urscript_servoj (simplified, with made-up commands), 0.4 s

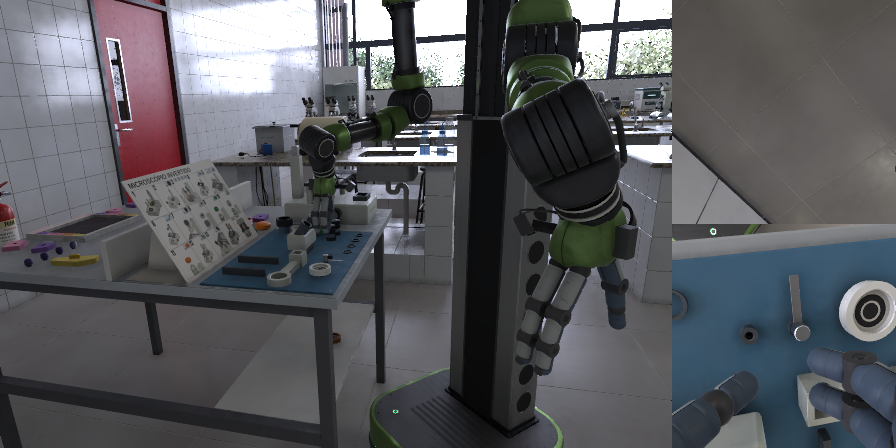R joints -8 -15 99 -18 -107 -38, 336 -203 96, 14 12 -98, 70 69 18, 28, tips 0 -24 145, 12 22 147, -12 22 147. L joints 41 33 50 -27 -113 -45, 443 594 175, 0 0 -100, -100 0 0, 126, tips 0 75 145, 12 -74 147, -12 -74 147. Torso joints 819. Base. Camera 889 856 438, -47 -84 -27, -87 50 -4
right: servoj([-0.1412, -0.2603, 1.7233, -0.3168, -1.8718, -0.6600])
right: rq_move(198)
right: set_thumb([0.000, -0.024, 0.145])
right: set_index([0.012, 0.022, 0.147])
right: set_middle([-0.012, 0.022, 0.147])
left: servoj([0.7109, 0.5760, 0.8668, -0.4715, -1.9665, -0.7772])
left: rq_move(0)
left: set_thumb([0.000, 0.075, 0.145])
left: set_index([0.012, -0.074, 0.147])
left: set_middle([-0.012, -0.074, 0.147])
set_torso([0.819])
set_base([0.000, 0.000, 0.0000])

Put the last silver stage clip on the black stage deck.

right: servoj([-0.2067, -0.2271, 1.6305, -0.2727, -1.7973, -0.5780])
right: rq_move(197)
right: set_thumb([0.000, -0.023, 0.145])
right: set_middle([-0.012, 0.021, 0.147])
left: servoj([0.7114, 0.5746, 0.8693, -0.4714, -1.9676, -0.7783])
set_base([0.000, 0.000, 0.0001])
